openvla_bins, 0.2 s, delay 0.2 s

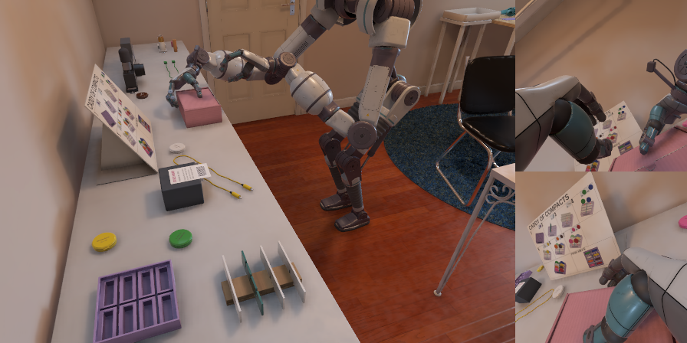R -304 -314 1451, 37 83 -41, -93 32 -19, 86, tips 22 3 153, 30 108 155, 6 108 155. L -125 -408 1409, -80 60 4, 49 61 62, 35, tips 22 -31 153, 30 -86 154, 6 -89 154. Base. Camera 1448, -2 -83 -56

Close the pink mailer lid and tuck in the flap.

123 115 123 130 117 131 167 130 125 129 128 128 128 128 128 128 130 150 99 131 134 122 58 128 128 128 128 129 128 128 130 128 128 128 128
